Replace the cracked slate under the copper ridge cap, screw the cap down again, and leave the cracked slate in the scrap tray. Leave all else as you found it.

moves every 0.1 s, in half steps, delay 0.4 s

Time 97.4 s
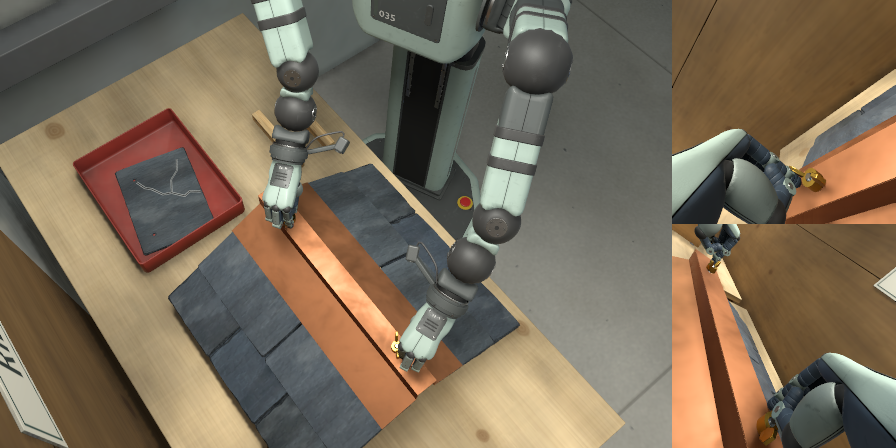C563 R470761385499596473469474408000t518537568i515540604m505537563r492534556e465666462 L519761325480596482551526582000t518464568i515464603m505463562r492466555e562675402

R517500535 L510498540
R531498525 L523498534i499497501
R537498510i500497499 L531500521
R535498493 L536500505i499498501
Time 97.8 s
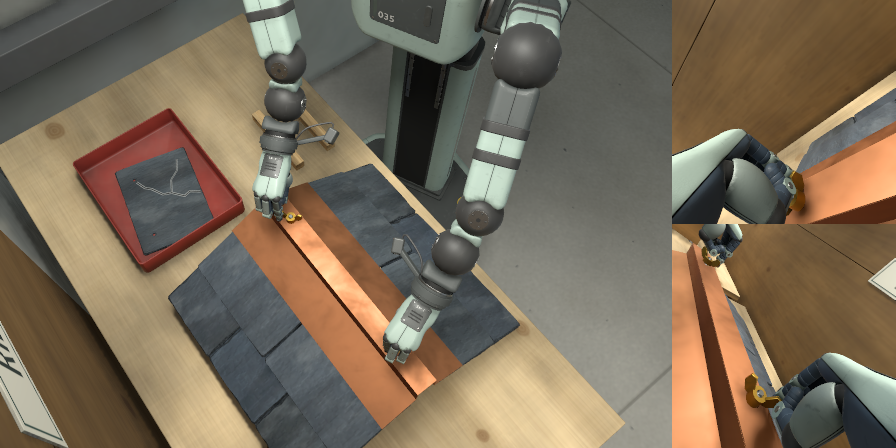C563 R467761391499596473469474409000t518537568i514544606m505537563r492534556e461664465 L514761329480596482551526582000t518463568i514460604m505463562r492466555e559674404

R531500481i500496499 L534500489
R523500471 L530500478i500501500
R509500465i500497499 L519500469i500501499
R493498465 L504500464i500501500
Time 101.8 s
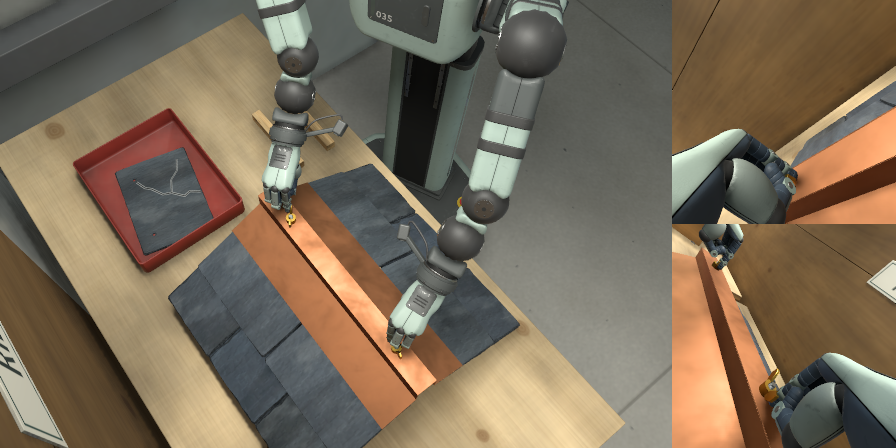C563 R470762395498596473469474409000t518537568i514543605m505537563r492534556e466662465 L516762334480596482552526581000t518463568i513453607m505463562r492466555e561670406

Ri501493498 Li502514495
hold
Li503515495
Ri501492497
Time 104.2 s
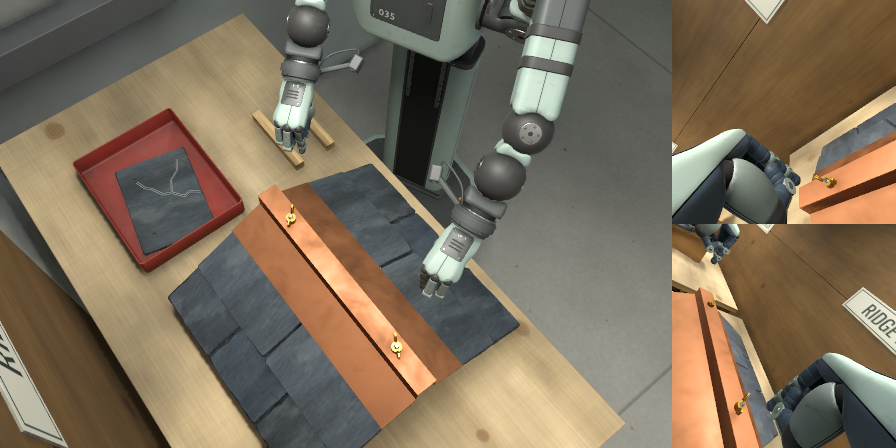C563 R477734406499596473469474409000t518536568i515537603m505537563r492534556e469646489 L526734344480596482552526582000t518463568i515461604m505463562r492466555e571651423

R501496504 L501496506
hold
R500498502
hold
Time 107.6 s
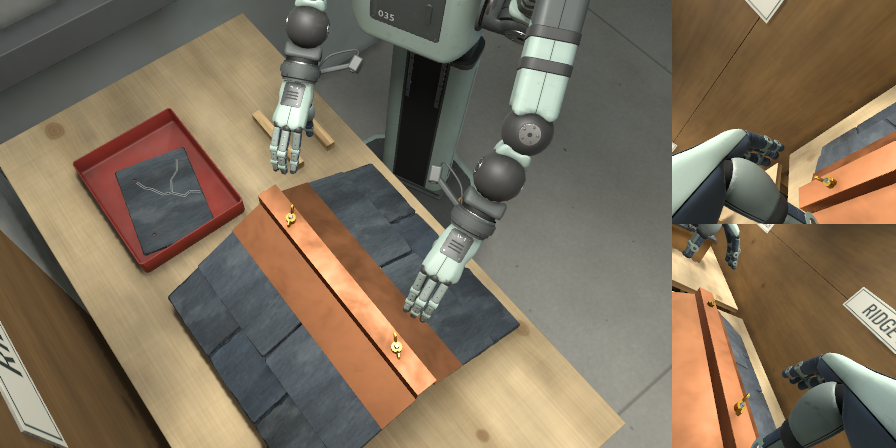C563 R477734406499596473469474409081t512489603i517585605m503589605r489590602e469646490 L526734344480596482552526582081t513511603i518411604m504410605r489410602e571651424

hold
hold
hold
hold
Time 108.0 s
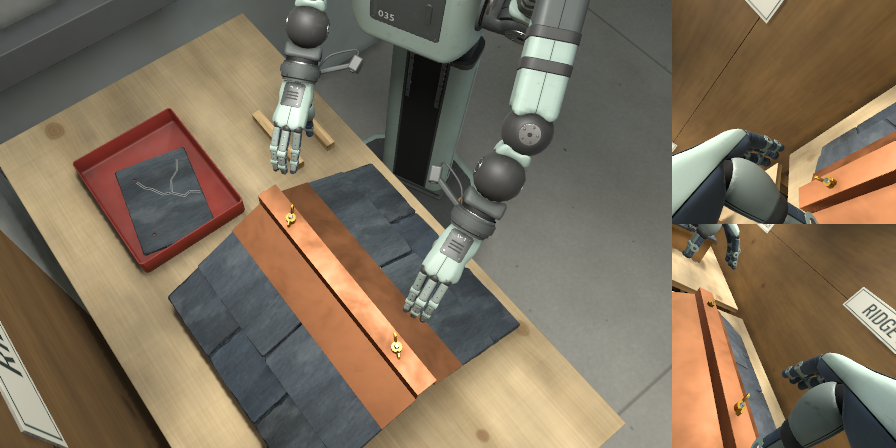C563 R477734406499596473469474409081t512489603i517585605m503589605r489590602e469646490 L526734344480596482552526582081t513511603i518411604m504410605r489410602e571651424

done
